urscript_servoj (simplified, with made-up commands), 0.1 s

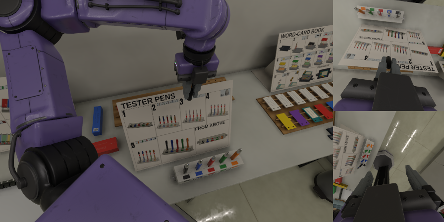R joints 170 39 42 112 -1 -108 80, 380 -188 416, 0 0 -100, 0 -100 0, 94. L joints 139 49 64 117 -24 -108 -39, 407 174 324, 1 1 -100, -72 69 0, 15. Torso joints 763. Base. Head 36 54. Camera 109 43 669, 48 35 -81, 59 -81 0
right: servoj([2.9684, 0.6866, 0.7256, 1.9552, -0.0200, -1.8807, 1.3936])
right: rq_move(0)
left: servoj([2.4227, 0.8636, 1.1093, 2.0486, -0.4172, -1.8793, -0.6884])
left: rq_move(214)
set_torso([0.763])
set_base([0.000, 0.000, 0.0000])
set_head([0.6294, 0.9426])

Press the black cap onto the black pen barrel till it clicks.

right: servoj([2.9679, 0.6874, 0.7259, 1.9565, -0.0218, -1.8782, 1.3933])
left: servoj([2.3631, 0.7637, 1.1632, 2.1622, -0.4940, -1.7129, -0.6345])
left: rq_move(255)
set_base([0.000, 0.000, -0.0001])
set_head([0.6265, 0.9411])
